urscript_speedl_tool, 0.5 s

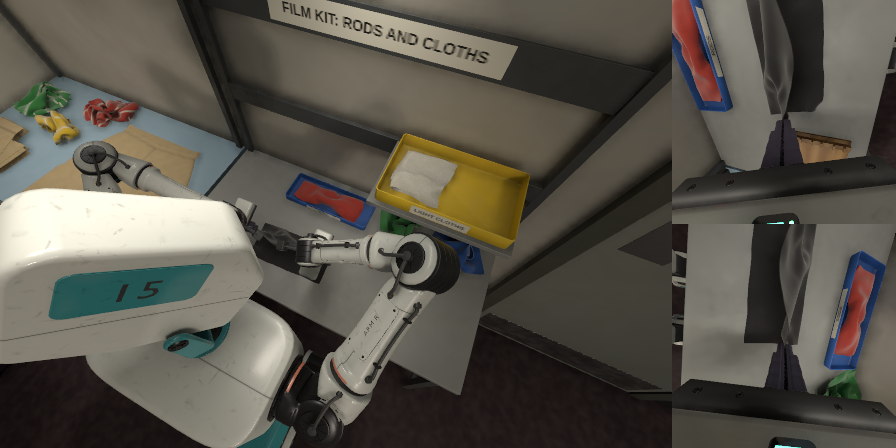R -49 882 383, 7 93 36, 38 -36 85, 2. L -282 881 486, 1 93 38, -37 35 -86, 2. Base. Camera 973, -1 87 49, 100 1 0

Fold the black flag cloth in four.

speedl(in_tool([-0.009, -0.058, 0.062, 0.05, 0.01, -0.01]), a=5) # right
rq_move(255) # right
speedl(in_tool([0.010, 0.063, 0.062, -0.04, 0.00, 0.00]), a=5) # left
rq_move(255) # left
set_base([0.000, 0.000, 0.000])
